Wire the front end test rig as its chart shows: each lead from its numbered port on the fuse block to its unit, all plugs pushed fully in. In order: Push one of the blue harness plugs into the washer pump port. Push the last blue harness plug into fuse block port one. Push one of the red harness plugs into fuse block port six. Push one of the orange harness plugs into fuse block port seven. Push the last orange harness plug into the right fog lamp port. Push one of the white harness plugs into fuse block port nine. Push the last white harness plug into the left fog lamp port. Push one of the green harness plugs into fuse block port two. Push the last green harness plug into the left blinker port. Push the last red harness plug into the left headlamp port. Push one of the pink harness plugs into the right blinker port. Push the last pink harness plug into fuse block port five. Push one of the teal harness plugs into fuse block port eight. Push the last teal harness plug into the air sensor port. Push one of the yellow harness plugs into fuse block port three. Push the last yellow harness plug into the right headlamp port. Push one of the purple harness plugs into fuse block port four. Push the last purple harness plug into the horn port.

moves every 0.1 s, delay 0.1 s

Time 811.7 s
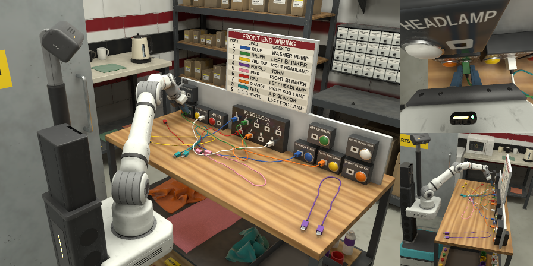C524 R482676709539584539571500429017e448613595

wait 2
R500500501
R502500503
R504500504
R505500506500500500500
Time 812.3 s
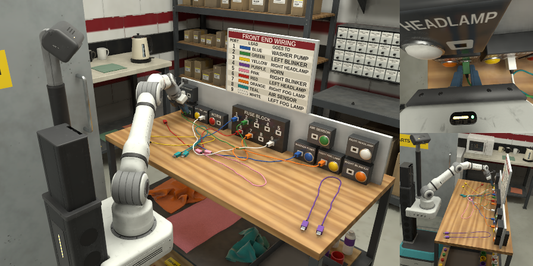C524 R482676709538584538570500429017e448614595

R507500507
R508500508
R509500509
R501501501501500500500
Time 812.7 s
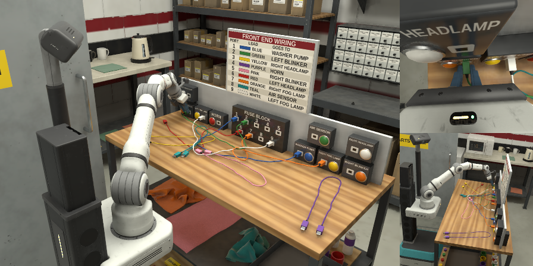C524 R483676709538585536570499429017e449616597

R501501501502500499500
hold
hold
hold
hold
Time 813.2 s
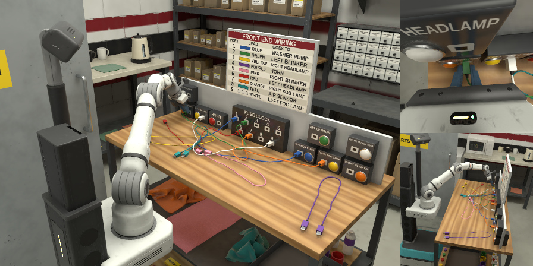C524 R483676709538584538570500429017e449615596

R501500501501500499500
R500500500
hold
hold
R500500500500500500512
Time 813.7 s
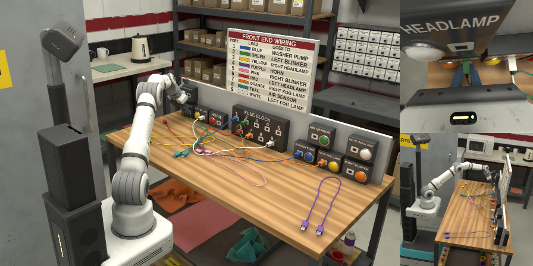C524 R483676709539584538570500429017e449614596

hold
hold
hold
R499498499
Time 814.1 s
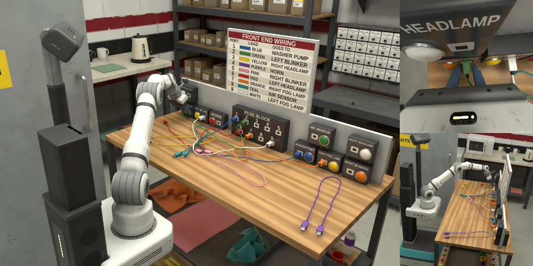C524 R483676709539584538570500429029e449614596

R495491495500499500500
R489483489500497500500
R481478482500493500500
R477478479500488500500
